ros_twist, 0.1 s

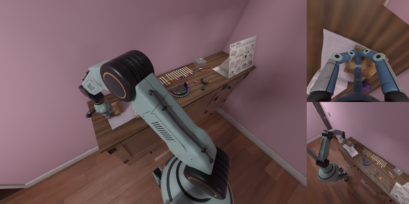R 512 244 41, 1 0 -100, 100 -6 1, 3, tips 0 -9 146, 8 5 146, -9 5 146. Base. Head -31 52. Camera 36 171 645, 53 -32 -78, -52 -85 0

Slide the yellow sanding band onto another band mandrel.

twist: {linear: {x: 0.002, y: 0.000, z: 0.161}, angular: {x: 0.00, y: 0.00, z: 0.00}}
gripper: {position: 0.000}
thumb: {thumb_x: 0.000, thumb_y: 0.000, thumb_z: 0.000}
index: {index_x: 0.000, index_y: 0.000, index_z: 0.000}
middle: {middle_x: 0.000, middle_y: 0.000, middle_z: 0.000}
cmd_vel: {linear: {x: 0.000, y: 0.000}, angular: {z: 0.00}}
head: {pan: 0.00, tilt: 0.00}
